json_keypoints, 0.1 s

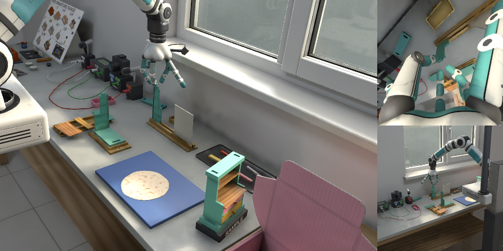R 657 201 953, 0 0 -100, -100 -4 0, 25, tips 0 -21 147, 112 -36 130, 12 16 146, -12 17 146, -113 -36 129. Base. Camera -51 -873 1461, 56 68 -47, 80 -60 7
{"arm": {"points": [656.2, 201.0, 1072.8, 679.2, 201.9, 952.9, 634.1, 200.0, 952.7], "thumb": [0.0, -20.7, 146.7], "index": [112.4, -36.2, 129.7], "middle": [12.2, 16.3, 146.1], "ring": [-11.7, 17.0, 146.2], "little": [-112.7, -36.5, 129.0]}, "base": [0.0, 0.0, 0.000]}

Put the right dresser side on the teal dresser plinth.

{"arm": {"points": [656.3, 200.6, 1053.7, 679.5, 201.5, 933.8, 634.0, 199.6, 933.6], "thumb": [0.0, -20.8, 146.7], "index": [112.9, -36.2, 129.3], "middle": [12.5, 16.6, 146.3], "ring": [-11.9, 17.3, 146.4], "little": [-113.1, -36.6, 128.6]}}
